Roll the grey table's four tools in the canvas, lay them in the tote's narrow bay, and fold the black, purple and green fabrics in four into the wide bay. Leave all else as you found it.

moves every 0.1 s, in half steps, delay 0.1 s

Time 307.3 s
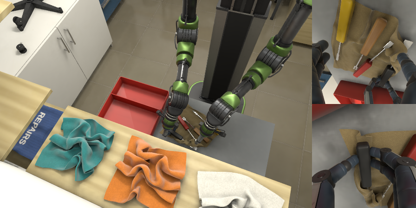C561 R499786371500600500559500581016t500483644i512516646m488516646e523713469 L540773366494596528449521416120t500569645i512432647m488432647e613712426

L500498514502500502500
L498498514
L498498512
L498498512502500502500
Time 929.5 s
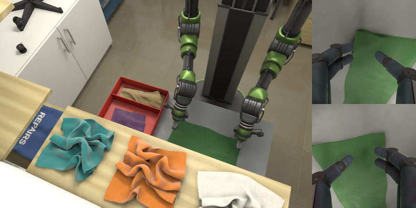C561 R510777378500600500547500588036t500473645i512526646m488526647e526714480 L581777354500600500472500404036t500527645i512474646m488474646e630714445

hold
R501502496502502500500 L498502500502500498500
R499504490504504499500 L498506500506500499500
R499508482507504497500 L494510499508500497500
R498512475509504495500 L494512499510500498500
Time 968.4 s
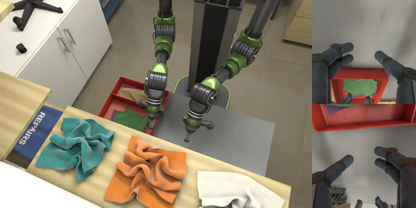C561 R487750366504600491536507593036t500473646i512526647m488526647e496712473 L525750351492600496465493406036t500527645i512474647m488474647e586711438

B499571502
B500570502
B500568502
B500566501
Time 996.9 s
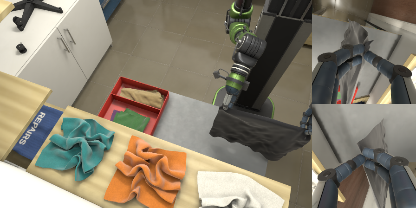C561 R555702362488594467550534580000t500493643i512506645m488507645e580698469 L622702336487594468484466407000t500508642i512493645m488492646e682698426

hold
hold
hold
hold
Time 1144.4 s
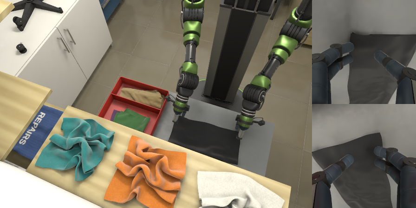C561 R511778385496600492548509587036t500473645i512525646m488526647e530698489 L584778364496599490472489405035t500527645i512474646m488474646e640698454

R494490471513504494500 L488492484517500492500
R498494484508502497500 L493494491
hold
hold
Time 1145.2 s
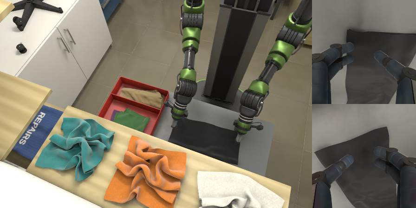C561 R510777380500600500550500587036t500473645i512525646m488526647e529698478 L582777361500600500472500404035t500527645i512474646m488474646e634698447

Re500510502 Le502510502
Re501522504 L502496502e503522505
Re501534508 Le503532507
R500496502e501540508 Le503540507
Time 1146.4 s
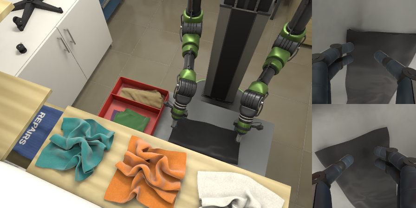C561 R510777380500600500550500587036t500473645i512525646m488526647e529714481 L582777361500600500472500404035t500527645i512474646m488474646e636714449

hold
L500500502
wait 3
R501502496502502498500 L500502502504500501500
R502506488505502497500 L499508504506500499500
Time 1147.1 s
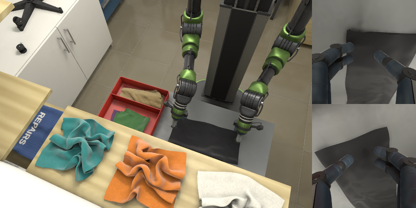C561 R510777380500600500550500587036t500473645i512525646m488526647e529715481 L582777361500600500472500404035t500527645i512474646m488474646e636714449

R505512481507504495500 L497512506510500498500
R505516477509504493500 L497516508513500496500
R506518475511504494500 L497518508515500496500
R504518472511504494500 L497518506515500496500
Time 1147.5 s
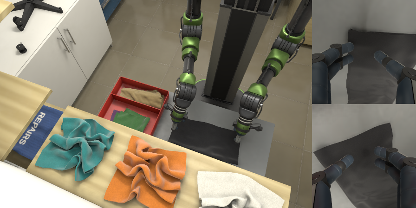C561 R510779377503600504552495586036t500473645i512525646m488526647e528714475 L581779362501600505472505404035t500527645i512474646m488474646e634715447

R506518473511504494500 L497520506515500496500
R506516475511504492500 L497522508513500496500
R505520479509504493500 L497522506510500498500
R502522484507504495500 L499524506
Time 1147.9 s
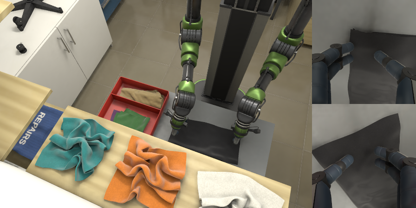C561 R511782372507599511553487584036t500473645i512525646m488526647e527713466 L581783363504599514472515405035t500527645i512474646m488474646e632715443

R503522492 L500518502
R502516498 L502514502
R502510500 L500508502500500500500
R500506500 L500506502
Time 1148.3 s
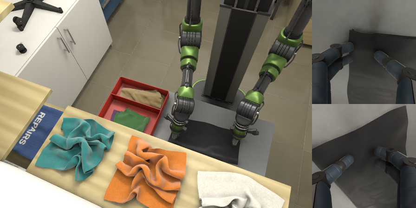C561 R512786370510598514554483582036t500473645i512525646m488526647e526712461 L581786364505598517472517405035t500527645i512474646m488474646e631715442

R500506500 L500504502
R500506502 L500504500
R500504502 L502504502
L502504502
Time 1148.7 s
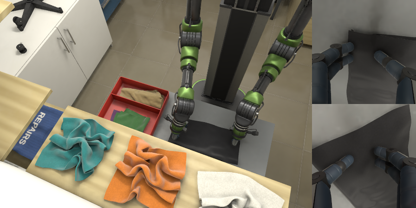C561 R512787370510599514554483582035t500473645i512525646m488526647e526712460 L581787364505598517472518406035t500527645i512474646m488474646e631715441

hold
Lt500501500
hold
Rt500499501 Lt500502501
hold
R500504502
R500504498 L501502508
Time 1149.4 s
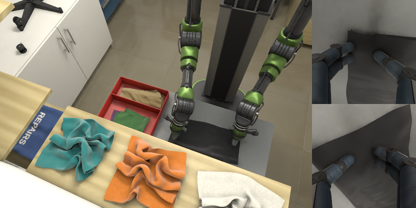C561 R512788370510599514554483582035t500474645i512525646m488526647e526712461 L581788364505599516472517405035t500526645i512474646m488474646e631715442

R499504492502498500500 L502504516t500503501
R500502488t500497501 L501504522502498500500
R500502484 L500504526
R501502482500498500500t500495501 L500504530502498498500
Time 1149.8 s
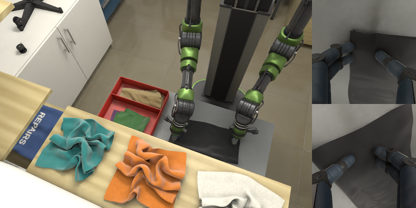C561 R511788368509599514554483583033t500475645i512525646m488526647e526711459 L581787365504599516473517405038t500529646i512474646m488474646e631715443

R499502480500496500500 L499504532502498498500t500499500
R501502480t500495501 L499506534
R501502478500496498500 L499506534502498500500t500498500
R504504476500496498500t500495501 L496504538502498500500
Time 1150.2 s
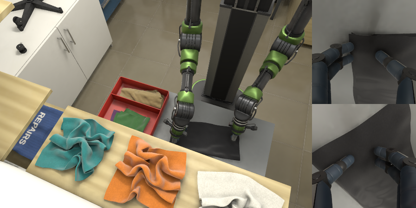C561 R511788364509599514552483584035t500474645i512525646m488526647e526710455 L580787370504599516474517405038t500529646i512474646m488474646e633715445

R504504476 L496504538t500498500
R506504475502496500500 L494504540502498498500
R508504473t500495501 L492504539t500498500
R510504473500496500500 L490504541502496500500
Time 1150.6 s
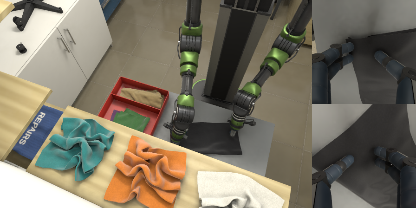C561 R512788359509599514550483585035t500474645i512525646m488526647e525709450 L579787376504599516475517405036t500527646i512474646m488474646e636715448

R510504473500496500500t500495501 L488504539
R512504473500496498500 L486504540
R514502474500496498500 L484504540502498498500
R516502474500496498500 L482504540
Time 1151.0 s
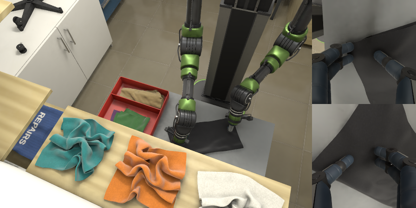C561 R513787354509599514548483586036t500473645i512525646m488526647e525706444 L577788383503599516477517404035t500526646i512474646m488474646e639714451

R518504474502496500500 L480504539502496500500t500501500
R520504473502496500500 L480504539
R522504475500494500500 L478504539502496500500
R522504477 L476502539
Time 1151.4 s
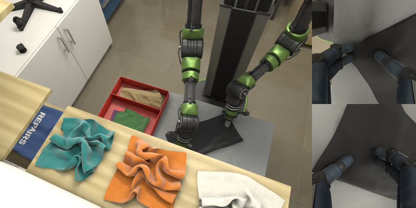C561 R516787349508599515546483587036t500472646i512525646m488526647e526703439 L573788389503599516479517404035t500527645i512474646m488474646e641714451

R521504479500496500500 L474502537
R523504479502496498500 L472502536502498500500
R527504480502494498500 L473502534
R529504482t500497501 L471502532502496500500
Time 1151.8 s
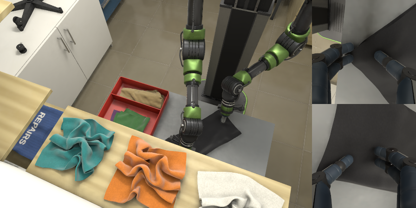C561 R520787344508599515544483588036t500472646i512525646m488526647e527700433 L569788395503599516480517403036t500527645i512474646m488474646e641714450

R529504484500496500500 L471502530
R528504486500496500500 L470502528
R528504486 L468502526502498500500
R530504488502496498500 L468502524
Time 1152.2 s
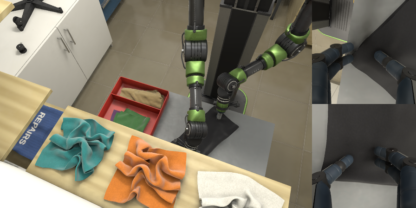C561 R524787341507599515542484589036t500472646i512525646m488526647e528697429 L564788400503599517482517403036t500527645i512474646m488474646e640714448

R530504490502496498500 L468502522502496500500t500501500
R529504492500496498500 L469502520
R529504494500496500500t500498500 L469502520
R527504496500496500500 L469502518500498500500
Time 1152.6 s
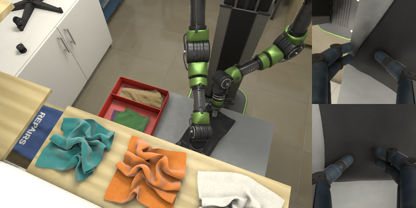C561 R529787338507599515540483590036t500472646i512525646m488526647e530694425 L558788403502598517484517403036t500527645i512474646m488474646e637715446

R527504498502496500500 L471502516
R527502498502496498500t500498501 L472502514
R526502500 L474502512502498500500t500500501
R524502500 L476502511
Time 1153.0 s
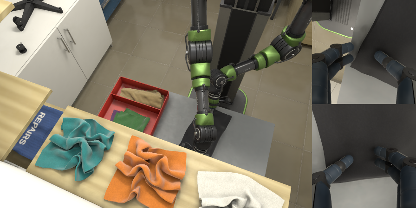C561 R534787337507599516538483591036t500472645i512525646m488526647e532692422 L553788406502599517485517403036t500527645i512474646m488474646e634715445

R522502501500498500500 L476502511
R520502503500496500500t500498501 L478502509t500501501
R518504503 L483502508500498500500
L489502506
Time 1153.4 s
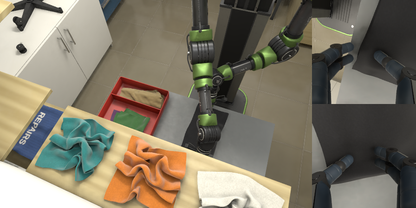C561 R537787336506599515536483592036t500472646i512525646m488526647e534691421 L549787407502599517486517403035t500526646i512474646m488474646e631715444

hold
R503502505
hold
hold
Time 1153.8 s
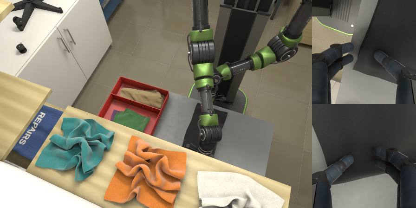C561 R538787336506599515536484592036t500473646i512525646m488526647e535691421 L548787407502599517487517402035t500527646i512474646m488474646e630715443

R495492505500502500500 L504488499500508500500t500502500
R485480506498506500500t500494500i500505500m500504500 L511476494498514500500t500505500i500496500m500496500
R468470513496508497500t500489500i500510500m500509500 L526468478498518502500t500510499i500491500m500491500
R454468522494508497500t500493499 L540470461495516505500t500508499
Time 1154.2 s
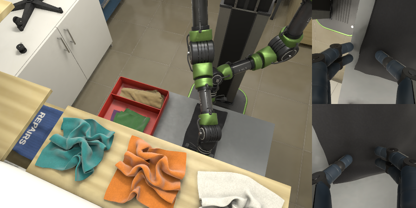C561 R537786336507599514538484591041t500469646i512527646m488527647e534693423 L549785406503599516481516403040t500530646i512473646m488473646e631715444

R445476532492506497500i500506500 L552478449495514507500
R440482536492502497500 L555486443495510509500t500501500i500497500
R440488538492500497500 L553490439497508510500
R440492540492500497500 L552492437495508509500
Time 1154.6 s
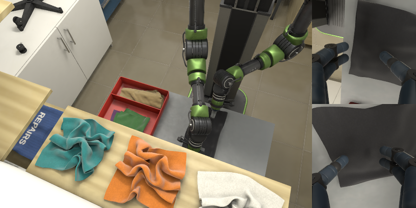C561 R527782341509599510540487591054t500464645i512535646m488534647e530701434 L558781397500599514473513405054t500536645i512466646m488466646e638715447

R447494547492500497500 L540494433495508507500
R458494554492500497500 L527496429495506507500
R481496562492498499500 L503496426495506505500
R500498567494496501500 L487498425493504503500
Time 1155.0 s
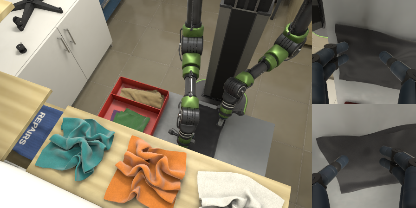C561 R519780350511599505540491591054t500464645i512535646m488535647e527707446 L564780384495599512468510406053t500536645i512465646m488466646e639714450

R516500569496496501500 L475500425494504501500
R522500568496496501500 L473500425494504501500
R526502569496496501500 L471500425494504501500
R527502567498496502500 L472500427
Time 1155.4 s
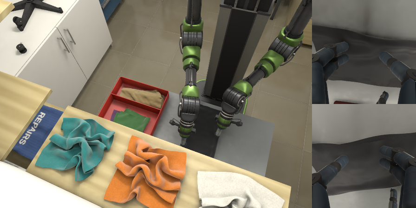C561 R521780361510599502538494592054t500464645i512535646m488535647e528712460 L560781371494599509465507406053t500536645i512465646m488465646e632715443

R522502556498496502500 L477500440496502499500
R516500543 L482500455496502499500
L489500476
L496498489
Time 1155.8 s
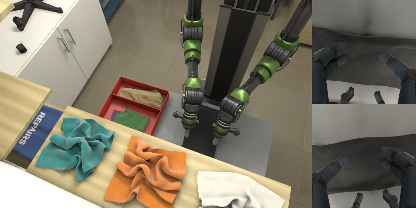C561 R525781370509600501536496593054t500464645i512535646m488535647e529714472 L555781360494600507464505407053t500536645i512465646m488465646e624714436

R502498502
hold
hold
R502504502 L501504504500500502500
R504508501 L501508504
